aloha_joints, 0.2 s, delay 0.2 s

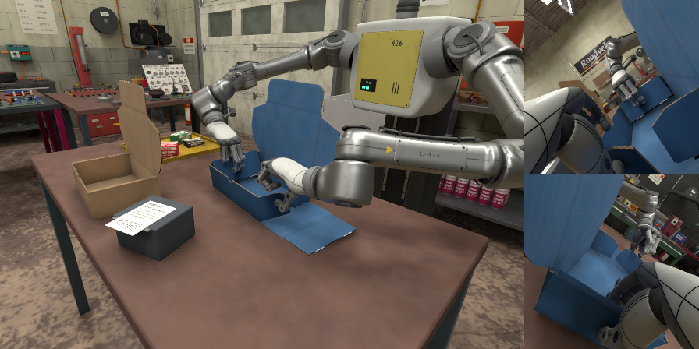R joints 54 54 -59 101 105 -53 -45, 602 -126 53, -4 15 -99, 2 99 15, 20, tips 15 31 133, 27 67 134, 8 68 134, -11 47 60. L joints 38 51 -42 98 124 -39 -65, 627 108 73, 13 -60 -79, -17 77 -62, 28, tips 15 -19 122, 17 -81 123, 6 -47 80, -11 -43 71. Torso joints 701. Base. Camera 988 640 383, -50 -78 -38, -84 54 1
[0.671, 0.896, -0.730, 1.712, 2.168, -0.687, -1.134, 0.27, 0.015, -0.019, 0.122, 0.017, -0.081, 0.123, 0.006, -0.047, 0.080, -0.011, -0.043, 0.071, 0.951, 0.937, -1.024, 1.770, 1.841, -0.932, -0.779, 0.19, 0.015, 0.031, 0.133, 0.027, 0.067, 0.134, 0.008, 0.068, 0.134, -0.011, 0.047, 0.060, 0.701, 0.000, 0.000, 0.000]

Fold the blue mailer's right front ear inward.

[0.734, 0.832, -0.817, 1.732, 2.075, -0.589, -1.034, 0.26, 0.015, -0.021, 0.122, 0.017, -0.081, 0.123, 0.006, -0.047, 0.080, -0.011, -0.043, 0.072, 0.951, 0.938, -1.024, 1.772, 1.838, -0.928, -0.771, 0.04, 0.007, 0.065, 0.118, 0.024, 0.054, 0.130, 0.006, 0.054, 0.129, -0.011, 0.047, 0.061, 0.701, 0.000, 0.000, 0.000]
